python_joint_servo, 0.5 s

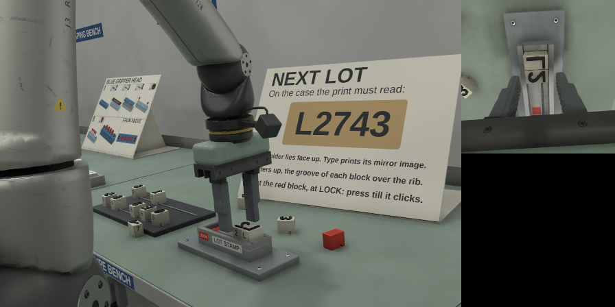R joints -36 5 -13 125 2 50 110, 380 145 915, 0 0 -100, -100 -3 0, 44. Torso joints 416. Camera -65 -405 1150, 61 77 -19, 76 -64 -10
arm.servo_j([-0.628, 0.092, -0.234, 2.185, 0.026, 0.871, 1.922])
arm.gripper.move(0.044)
torso.move(0.416)

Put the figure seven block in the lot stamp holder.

arm.servo_j([-0.736, 0.147, -0.073, 2.060, 0.009, 0.938, 1.587])
arm.gripper.move(0.047)
